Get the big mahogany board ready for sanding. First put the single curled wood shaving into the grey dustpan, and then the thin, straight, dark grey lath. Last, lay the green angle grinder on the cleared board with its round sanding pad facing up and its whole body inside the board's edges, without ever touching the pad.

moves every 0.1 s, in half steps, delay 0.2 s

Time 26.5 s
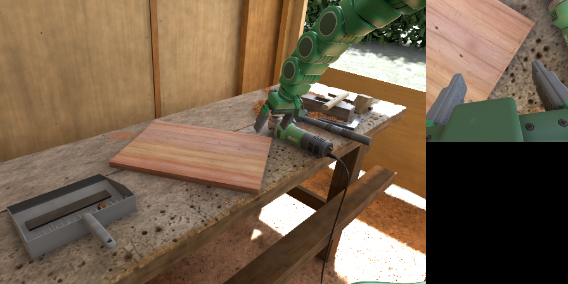C528 R555609483476592529587508548094e597502419

R594500554513482495500
R593500551510486497500
R583498548506492497500
R566498536502496498500
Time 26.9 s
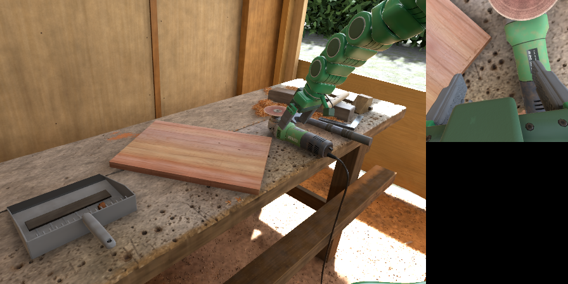C528 R576609495473590533579502561094e614509421

R538496523
R511498509
hold
hold
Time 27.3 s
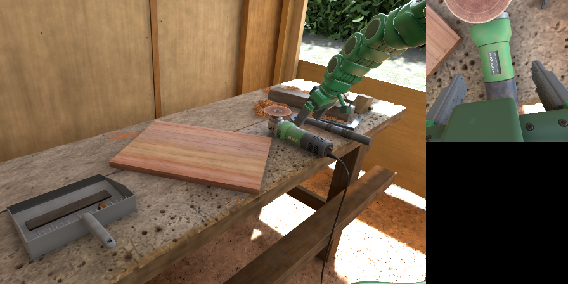C528 R585609500472590534578501563094e618512422

hold
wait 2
R498498502
hold
hold
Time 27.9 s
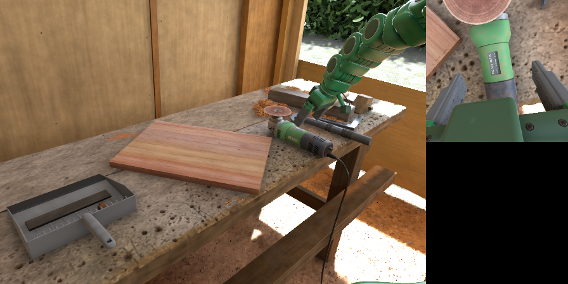C528 R585609500473590534578501562094e618512422

R500498500
hold
R495512505
R484542514
R475562521500502498500
R475570523
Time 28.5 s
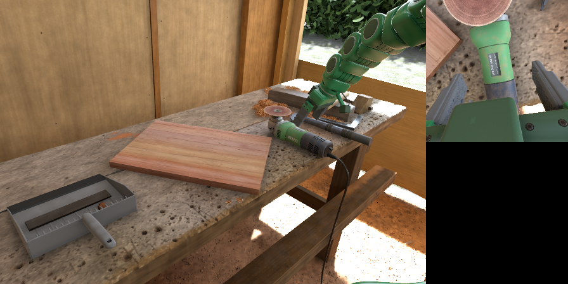C528 R584611502472590534578501562094e615515424

R477564523
R483556520
R488542517
R491528511502500500500
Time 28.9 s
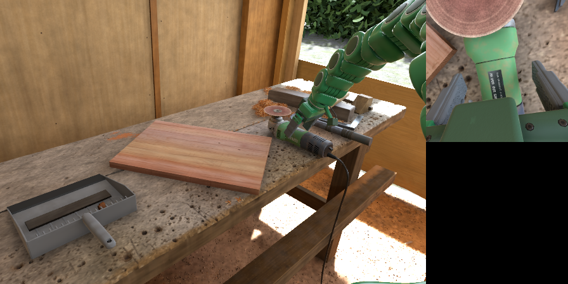C528 R579625506473590533579500562094e606526430

R495520505
hold
R498502500
R498500500500500500460
